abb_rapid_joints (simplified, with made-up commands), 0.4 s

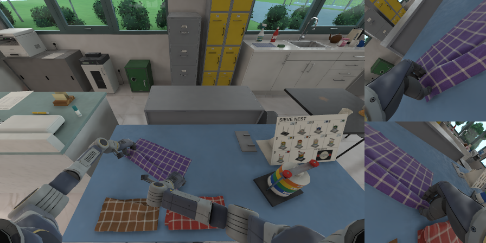R joints -19 24 -57 69 -18 -93 104, 395 45 816, 3 -3 -100, 85 -53 4, 19, tips 15 30 124, 21 64 125, 4 64 125, -13 64 122, -27 66 109. L joints 50 51 -80 41 94 -40 -61, 595 332 816, 4 -3 -100, -85 53 -5, 23, tips 15 -28 124, 21 -66 125, 4 -66 125, -13 -67 122, -28 -69 109. Torso joints 696. Base. Head 0 44. Camera 116 2 1561, 72 0 -70, 0 -100 0
T_ROB_R: MoveAbsJ [-19.2,23.8,-56.6,68.7,-18.4,-92.7,104.5], v10, fine, tool0;
T_ROB_R: g_MoveTo 18.8;
T_ROB_R: Set_thumb [15.1,30.2,124.4];
T_ROB_R: Set_index [21.0,64.3,125.2];
T_ROB_R: Set_middle [4.2,63.6,125.2];
T_ROB_R: Set_ring [-12.9,64.1,121.6];
T_ROB_R: Set_little [-27.3,66.4,109.3];
T_ROB_L: MoveAbsJ [49.5,51.2,-80.3,40.5,94.0,-39.8,-60.9], v10, fine, tool0;
T_ROB_L: g_MoveTo 22.8;
T_ROB_L: Set_thumb [14.7,-28.3,124.3];
T_ROB_L: Set_index [21.0,-65.9,125.3];
T_ROB_L: Set_middle [3.9,-66.4,125.1];
T_ROB_L: Set_ring [-12.8,-67.1,121.5];
T_ROB_L: Set_little [-27.9,-68.5,109.3];
Set_torso [696.5];
Set_base [0.0,0.0,0.0];
Set_head [0.0,44.1];

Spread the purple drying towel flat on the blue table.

T_ROB_R: MoveAbsJ [-19.6,23.8,-56.5,68.4,-18.3,-92.5,104.7], v10, fine, tool0;
T_ROB_R: g_MoveTo 26.1;
T_ROB_R: Set_thumb [15.3,25.0,124.1];
T_ROB_R: Set_index [21.0,67.6,125.2];
T_ROB_R: Set_middle [4.2,67.1,125.2];
T_ROB_R: Set_ring [-12.9,67.5,121.6];
T_ROB_R: Set_little [-27.8,69.9,109.3];
T_ROB_L: MoveAbsJ [49.8,50.9,-80.2,40.4,94.0,-39.8,-61.4], v10, fine, tool0;
T_ROB_L: g_MoveTo 34.0;
T_ROB_L: Set_thumb [15.7,-20.0,124.7];
T_ROB_L: Set_index [21.1,-70.6,125.3];
T_ROB_L: Set_middle [3.9,-70.9,125.1];
T_ROB_L: Set_ring [-12.8,-71.5,121.6];
T_ROB_L: Set_little [-28.0,-74.0,109.3];
